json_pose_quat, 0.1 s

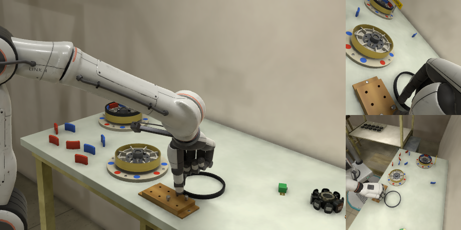R 527 59 907, 0 0 -100, 62 78 0, 5, tips 21 48 176, 23 86 178, 8 62 106, -14 57 94, -30 55 85. Base. Camera 12 -907 1544, 41 83 -37, 90 -43 4
{"arm": {"position": [0.527, 0.059, 0.907], "rotation": [0.001, 0.330, 0.944, 0.000], "gripper": 0.005, "thumb": [0.021, 0.048, 0.176], "index": [0.023, 0.086, 0.178], "middle": [0.008, 0.062, 0.106], "ring": [-0.014, 0.057, 0.094], "little": [-0.030, 0.055, 0.085]}, "base": [0.000, 0.000, 0.000]}

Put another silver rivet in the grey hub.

{"arm": {"position": [0.521, 0.062, 0.900], "ring": [-0.014, 0.058, 0.094]}}
